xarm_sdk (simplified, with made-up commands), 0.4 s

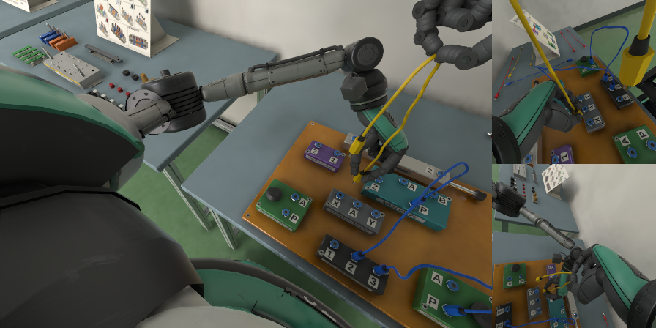R 384 9 1182, 2 3 -100, 64 77 3, 0, tips 18 39 107, 19 53 108, 7 44 66, -10 41 59, -21 40 54. L 412 -9 929, -35 0 -94, -4 100 2, 6, tips 16 -34 124, 24 -55 126, 6 -54 125, -10 -40 63, -21 -39 57. Base. Head 35 52. Camera 100 43 1316, 43 35 -83, 57 -82 -5
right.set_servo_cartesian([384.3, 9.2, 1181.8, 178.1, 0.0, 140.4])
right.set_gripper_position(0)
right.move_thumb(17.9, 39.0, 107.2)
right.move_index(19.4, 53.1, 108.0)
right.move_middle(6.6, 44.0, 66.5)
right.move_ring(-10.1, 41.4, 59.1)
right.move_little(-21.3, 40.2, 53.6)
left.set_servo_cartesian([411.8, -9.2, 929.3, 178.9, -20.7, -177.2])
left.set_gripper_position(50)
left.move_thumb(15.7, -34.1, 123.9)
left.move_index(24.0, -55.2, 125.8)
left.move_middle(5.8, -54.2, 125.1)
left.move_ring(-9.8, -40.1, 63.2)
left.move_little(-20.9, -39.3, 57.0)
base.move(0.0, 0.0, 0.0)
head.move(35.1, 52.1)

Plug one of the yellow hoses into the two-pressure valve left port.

right.set_servo_cartesian([383.7, 9.3, 1181.1, 178.1, 0.0, 140.4])
right.move_thumb(17.8, 42.9, 105.0)
right.move_index(19.9, 49.9, 106.3)
right.move_middle(6.6, 44.1, 66.1)
right.move_ring(-10.2, 41.3, 59.1)
right.move_little(-20.9, 41.0, 52.9)
left.set_servo_cartesian([410.7, -8.4, 928.6, 179.1, -20.5, -177.1])
left.set_gripper_position(0)
left.move_thumb(17.1, -49.8, 118.6)
left.move_index(22.0, -44.8, 121.7)
left.move_middle(5.9, -46.4, 121.1)
left.move_ring(-9.7, -40.0, 58.7)
left.move_little(-20.7, -39.3, 54.0)
base.move(0.1, 0.0, 0.0)
head.move(35.0, 52.0)
